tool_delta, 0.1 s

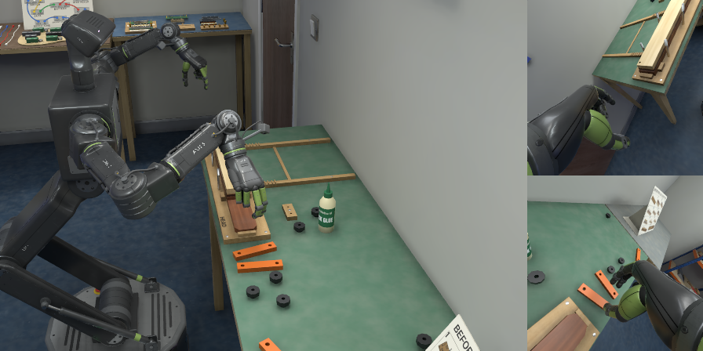R -31 782 1240, 0 100 0, 50 0 -87, 39, tips 15 20 124, 24 73 125, 6 74 125, -10 40 66, -21 39 60. L -264 765 2108, 1 100 0, -92 0 40, 49, tips 15 -3 125, 15 -90 126, 6 -44 74, -10 -40 66, -21 -39 60. Base. Camera 916, 0 48 87, 100 0 0

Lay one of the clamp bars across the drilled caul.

R494518545499499511501t499500500i500500500m500500501r500500501l500500499 L500500500500500500499t500500500i500500500m500500499r500500500l500500500 B500500500
